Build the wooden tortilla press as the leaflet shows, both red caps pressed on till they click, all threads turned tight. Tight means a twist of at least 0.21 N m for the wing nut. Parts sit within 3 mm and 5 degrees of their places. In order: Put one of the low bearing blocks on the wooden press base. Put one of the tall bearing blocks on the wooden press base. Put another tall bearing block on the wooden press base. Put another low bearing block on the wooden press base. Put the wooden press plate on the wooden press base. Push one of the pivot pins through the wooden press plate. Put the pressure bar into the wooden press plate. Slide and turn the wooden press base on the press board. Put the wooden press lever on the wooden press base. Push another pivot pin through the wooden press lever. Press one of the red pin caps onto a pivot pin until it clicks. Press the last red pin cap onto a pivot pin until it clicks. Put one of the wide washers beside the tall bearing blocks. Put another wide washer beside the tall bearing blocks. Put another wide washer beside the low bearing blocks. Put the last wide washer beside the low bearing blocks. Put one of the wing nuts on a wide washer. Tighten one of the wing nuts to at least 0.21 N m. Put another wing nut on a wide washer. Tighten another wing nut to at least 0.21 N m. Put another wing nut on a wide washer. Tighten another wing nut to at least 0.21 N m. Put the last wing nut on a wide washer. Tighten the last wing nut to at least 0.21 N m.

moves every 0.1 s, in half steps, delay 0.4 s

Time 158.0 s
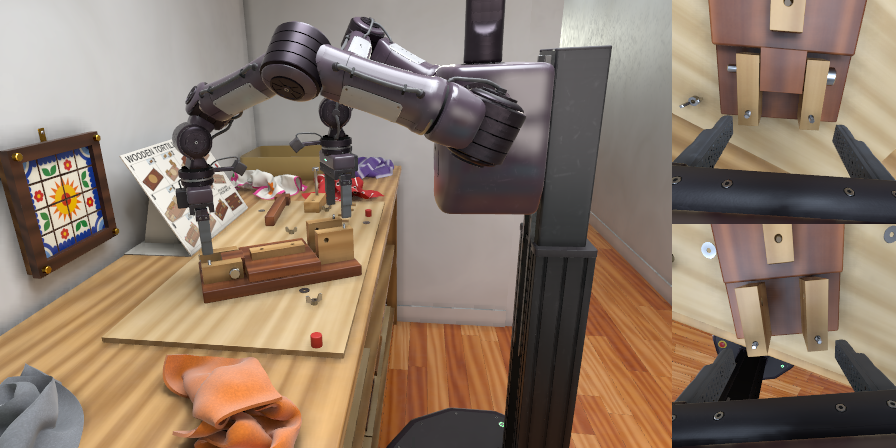C518 R496577506499600500468500595100e517485574 L427585480499600500532500405100e486498436

L540476398
L540476398500500500500
L540478398e546490425
L538478402
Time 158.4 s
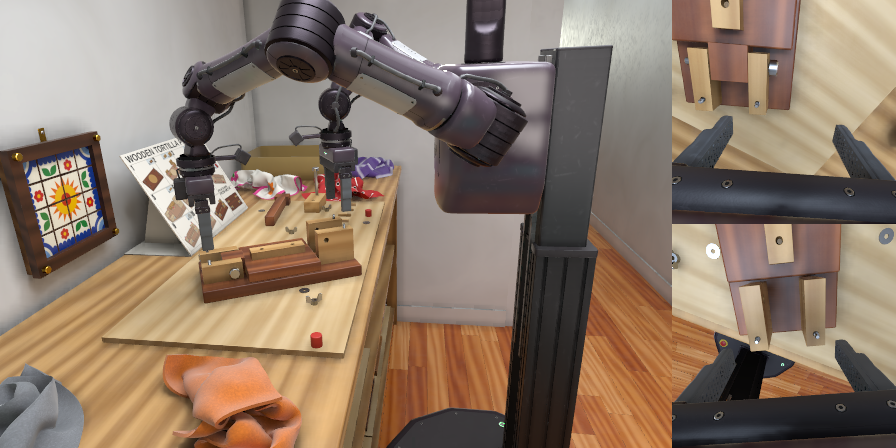C518 R496574505500600500468500595100e518483574 L432578465499600500532500405100e491491419

L534480413
L529484426
L521488447
L515492470
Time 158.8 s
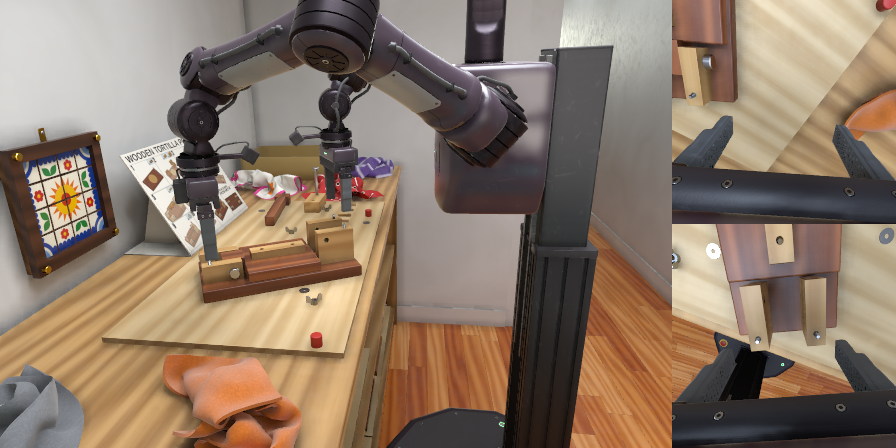C518 R496575505500600500468500595100e518483574 L440573442499600500532501405100e501488399

L509494489
hold
hold
L502498501
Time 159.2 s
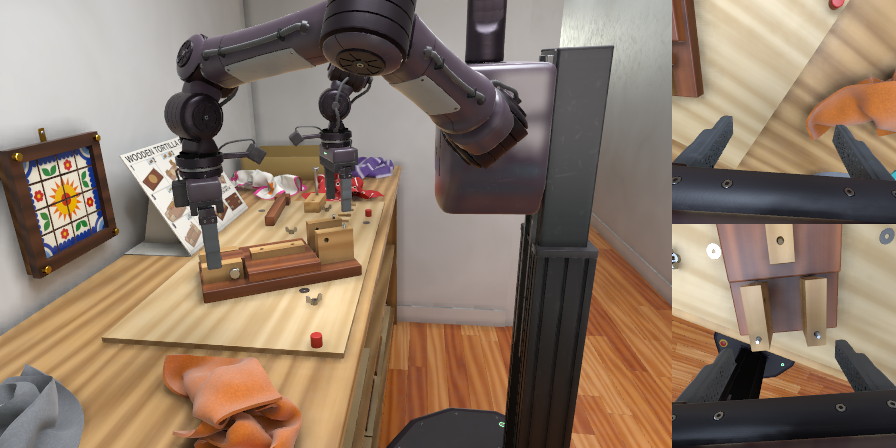C518 R496574505500600500468500595100e518483574 L446570425499600501532501405100e510489387

hold
hold
hold
R502498504 L502498504
hold
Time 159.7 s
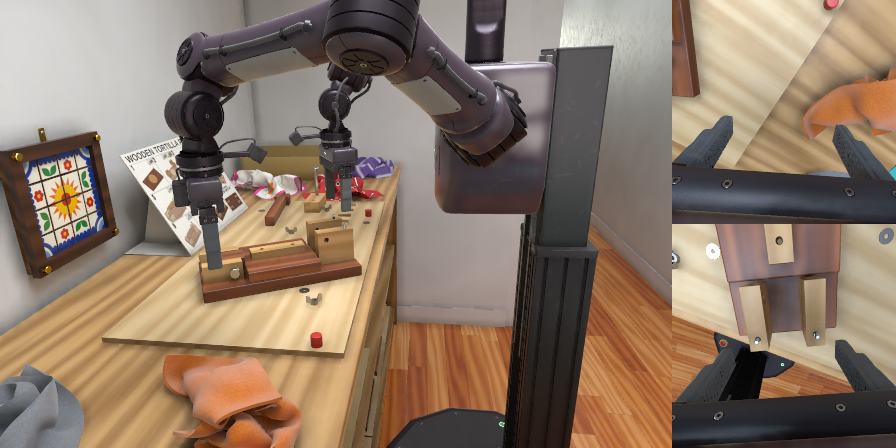C518 R496575505500600500468500595100e518483574 L447570424500600500532500405100e511489386

hold
R503500502
hold
B500496500
B501484500
B501472499
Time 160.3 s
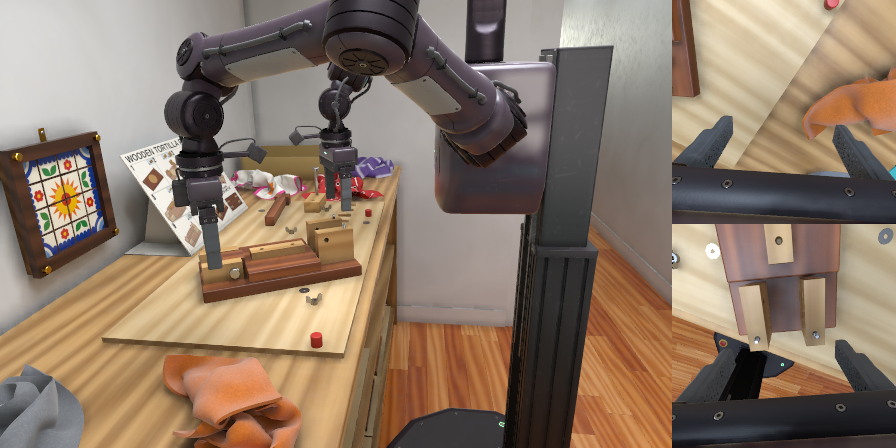C518 R496574506500600500468500595100e518483574 L447570424500600500532500405100e510489386

B501468499
B501476499
hold
hold
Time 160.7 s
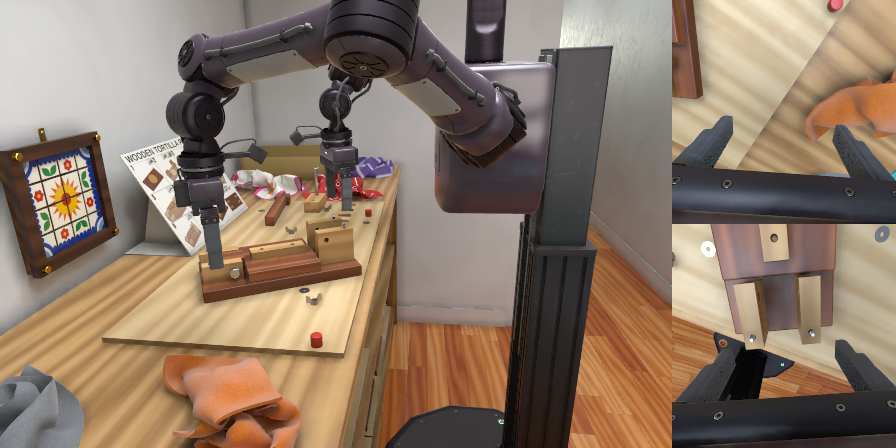C518 R497574508500600500468500595100e519483577 L447570427500600501532501405100e511489389

hold
hold
hold
hold
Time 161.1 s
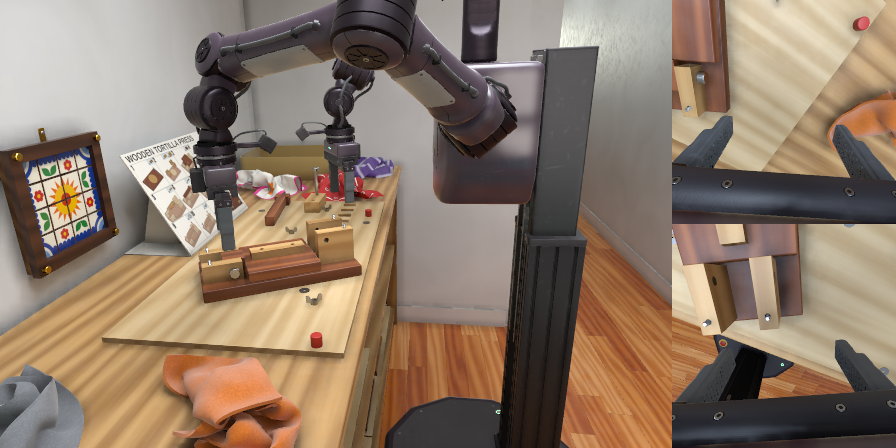C518 R498575521500600499468501595100e520483587 L448569439499600499531499405100e512489399

hold
hold
hold
hold
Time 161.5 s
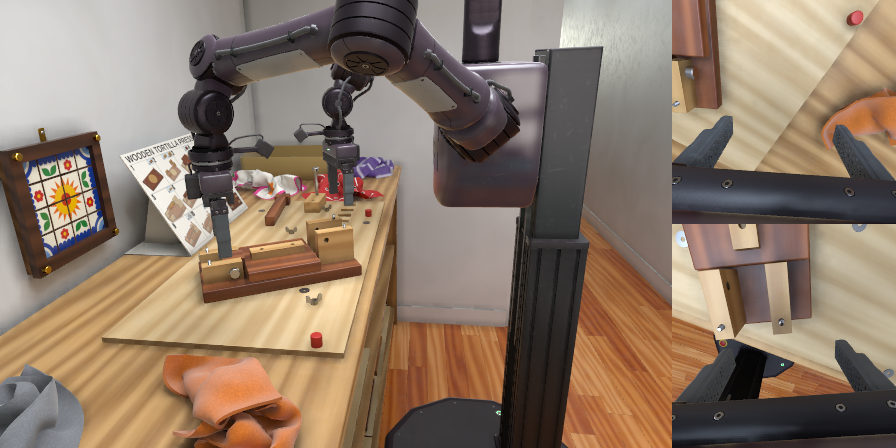C518 R498575517500600500468500595100e520483586 L448570436500600500532500405100e512489398

R493504524500512500460
R480508551500524500460
R468514576500538500460
R458518593500548500460e524520555
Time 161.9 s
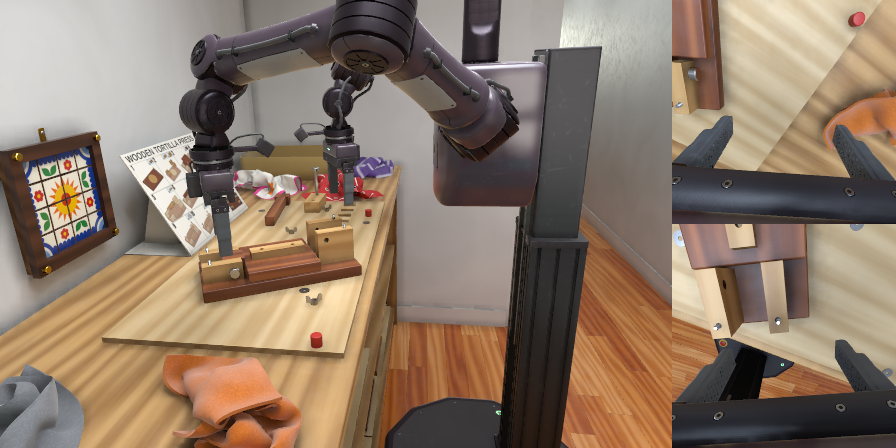C518 R498575518500600500468500595100e520483586 L448570436500600500532500405100e512489399

R454520600500554500464e532506549
R452518599499554502500e530504540
R452518599501552503500
R454520600502552501500
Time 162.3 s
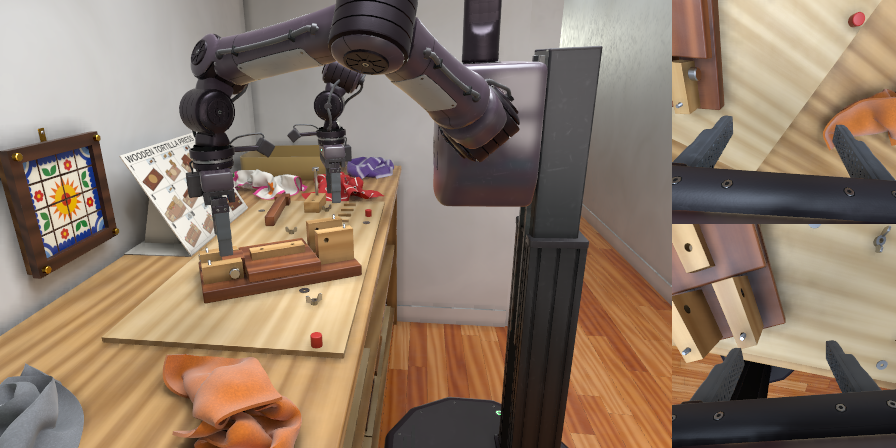C518 R493576527500600500485500599082e522486593 L448570436500600500532500405100e512489399

R455520601500554500500
R453520602500554500500
R454520600502554501500
R454518600502554501500e499518509
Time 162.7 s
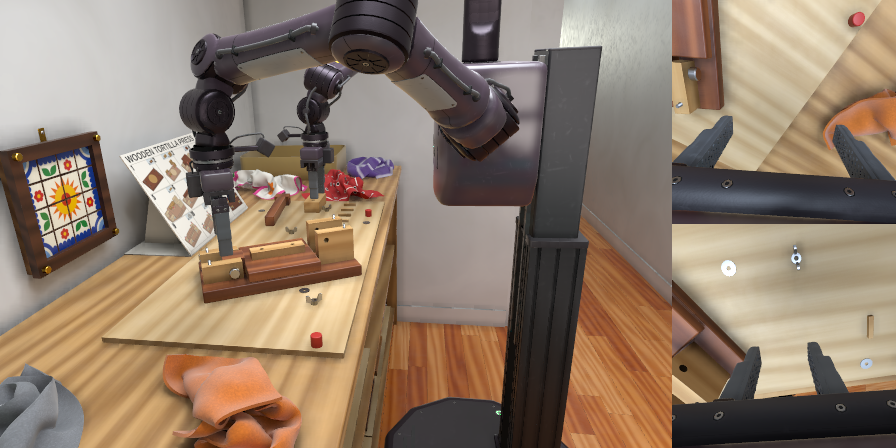C518 R481582552500600500530500595046e529488604 L448570436500600500532500405100e512489398

R454518600502552501500e495524509
R453518598502552501500
R453520598500554500500
R454520600500554500500
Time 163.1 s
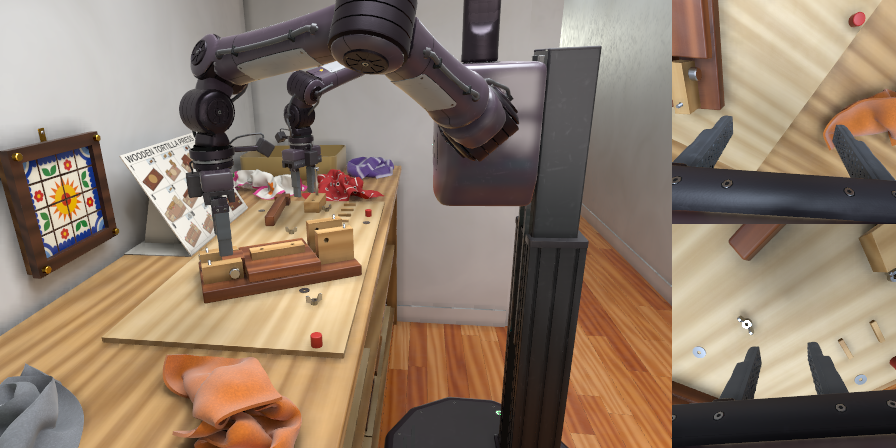C518 R470586574500600500566500575046e532494610 L448570437500600500532500405100e512489398

R454518600502552501500
R454518596502552501500
R457516586501548503500
R464514574501540503500
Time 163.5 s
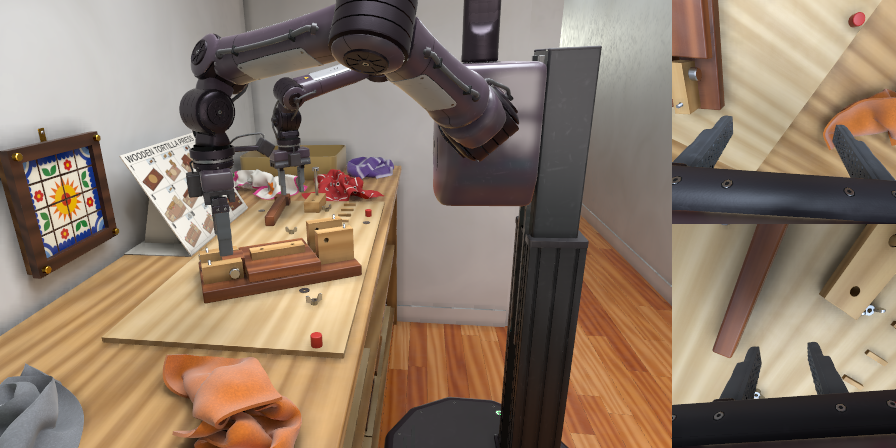C518 R460591596501600500591500542046e530500612 L448570437500600500532500405100e512489398

R475508551502528501500
R486504529502516501500
R496500511
R501500503500502500500
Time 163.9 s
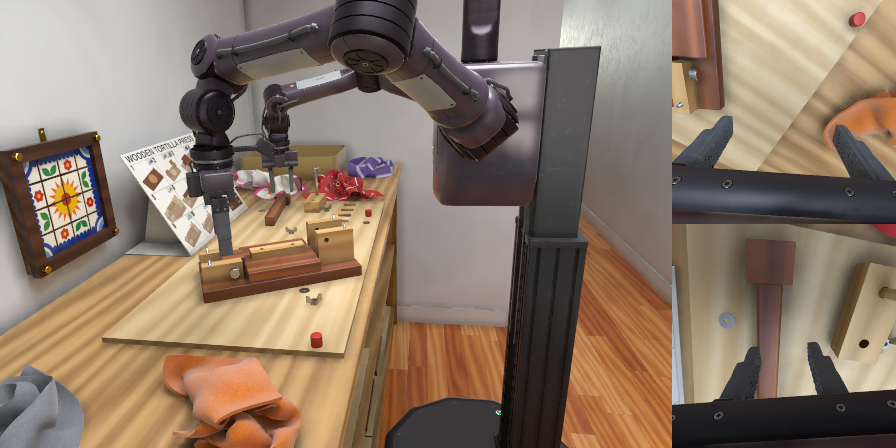C518 R451595614500600500600500510046e523506608 L448570437500600500532500405100e512489398

R503498499
hold
hold
hold
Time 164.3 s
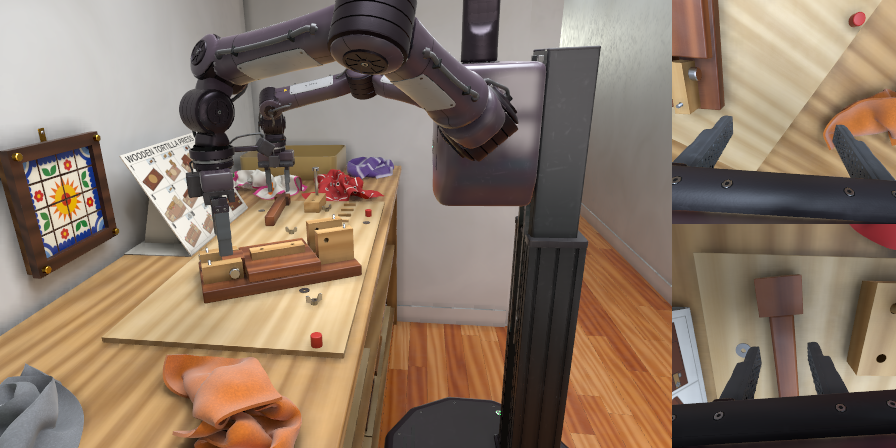C518 R447596623500600500600500495046e518510604 L448570437500600500532500405100e512489398

R505500499
R506500497
hold
R505498499
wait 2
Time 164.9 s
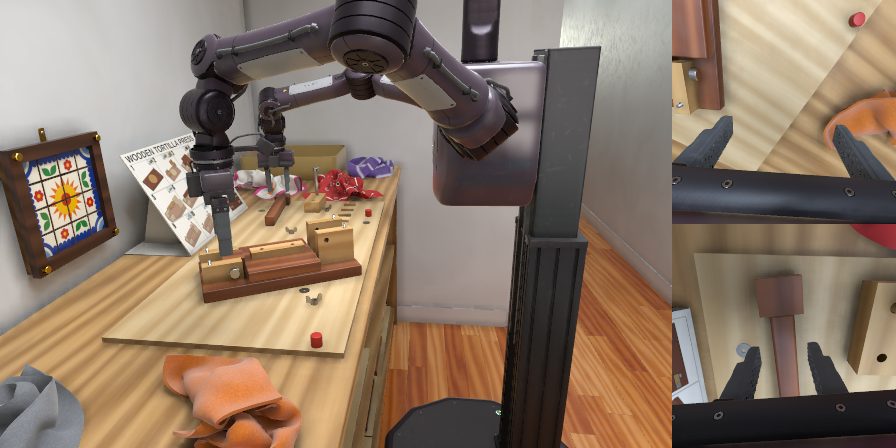C518 R446596623500600500600500495046e518511603 L448570437500600500532500405100e512489398

R503512502
R502528504
R502544504
R502548504
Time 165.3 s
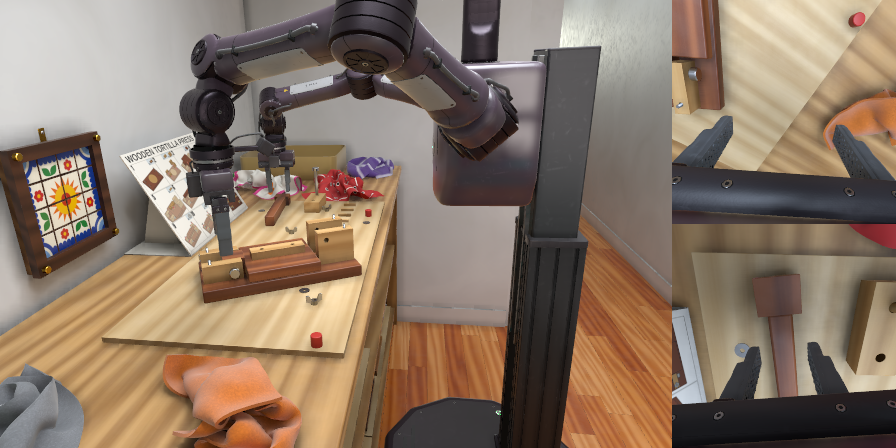C518 R447596622500600500600500495046e518511604 L448570437500600500532500405100e512489398

R503540502
R504524500501500503500
R505512499
hold
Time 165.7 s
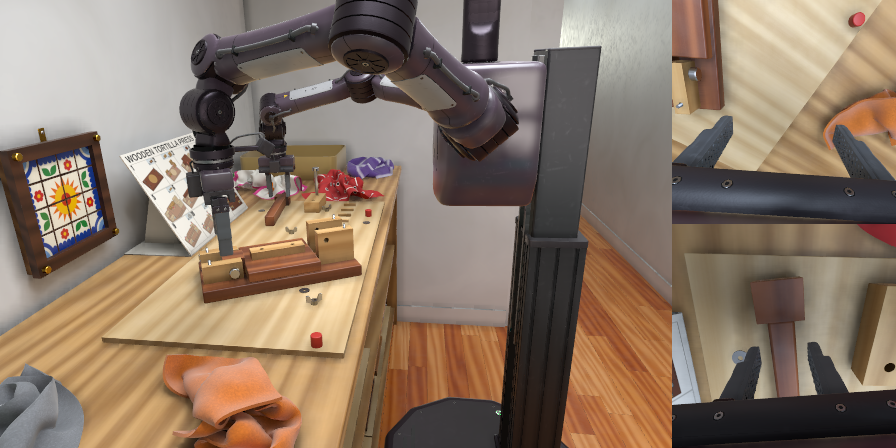C518 R447601623500600500600500495046e517514604 L448570437500600500532500405100e512489398

hold
R501498498500500500460
R503498499500500500460
R504498498500500500460
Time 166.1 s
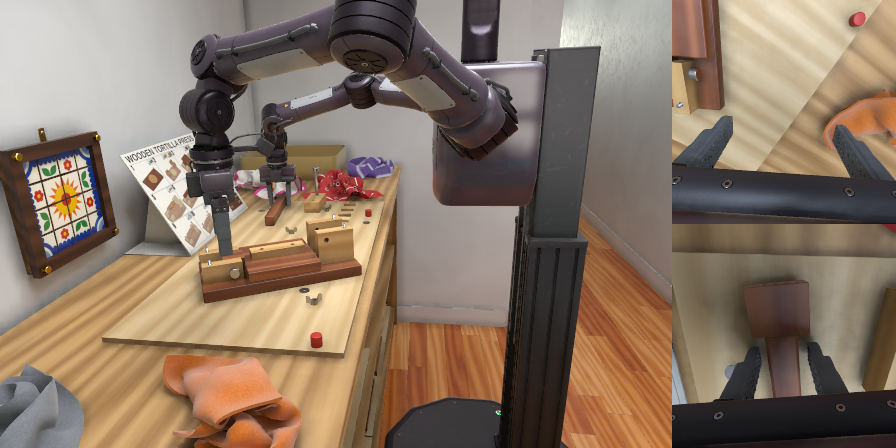C518 R447609624500600500600500495046e517517604 L448570437500600500532500405100e512489398

hold
R504498500500500500460
hold
hold
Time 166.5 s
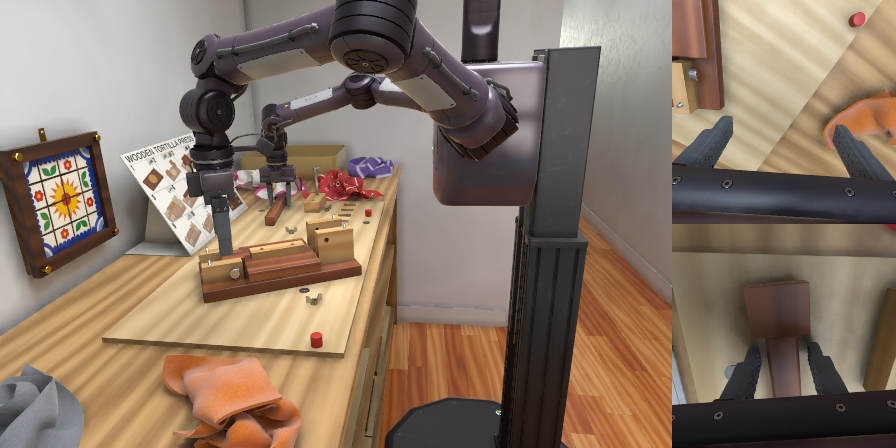C518 R447609623500600500600500495046e517517604 L448570437500600500532500405100e512489398

hold
hold
hold
hold
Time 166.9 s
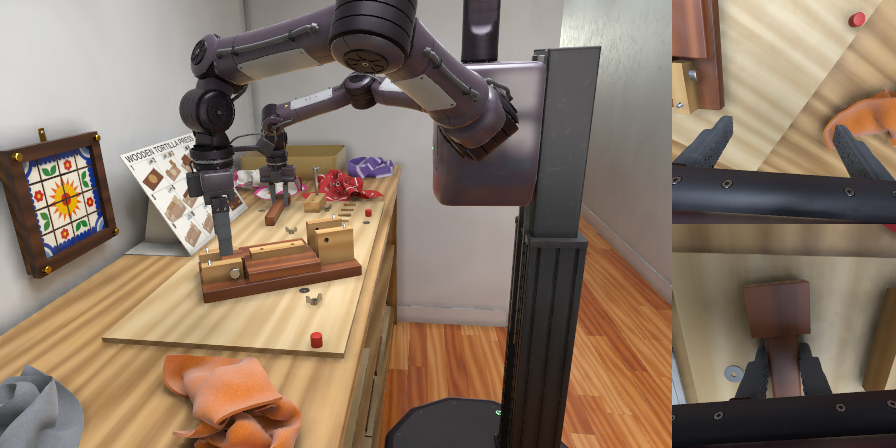C518 R447609624500600500600500495028e517517604 L448570437500600500532500405100e512489398

R504480498
R505458496
R507432488500502500500
R510418475500506500500
R514416448498514499500
R520422426498520499500e519454504
R521424415500522500500e518446497
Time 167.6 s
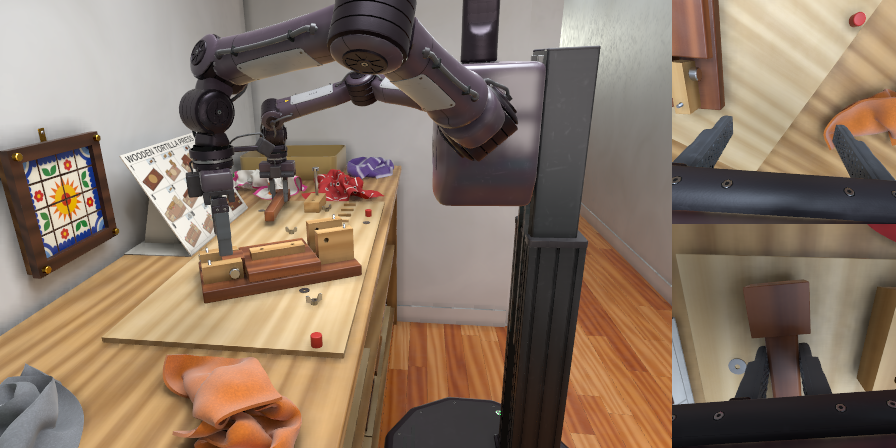C518 R447603623500600501600500495028e518515605 L448570437500600500532500405100e512489398

R522426414498524499500e515440486
R523432412498524499500e509446480
R522442409498524499500e508448474
R524458403498526499500e503458474
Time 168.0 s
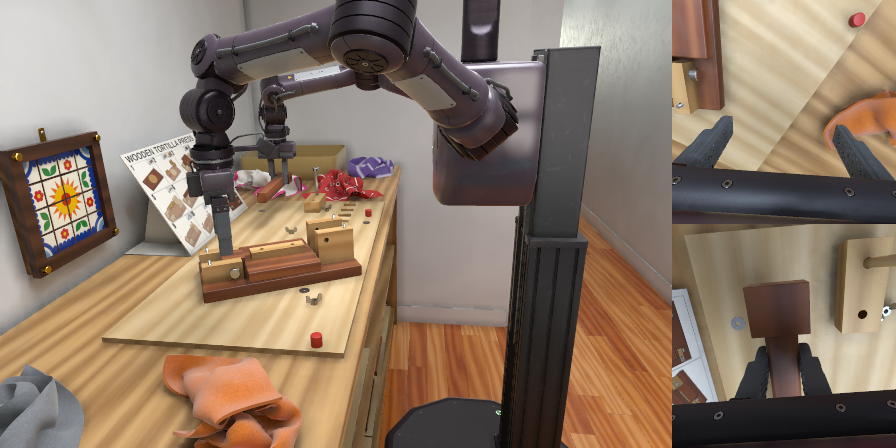C518 R449588613500600501599500485028e523505607 L448570437500600500532500405100e512489398

R525470397498526499500e499466474
R527484393497528501500e494476474
R525492392497530501500e488486472
R528496391498530499500e483486465
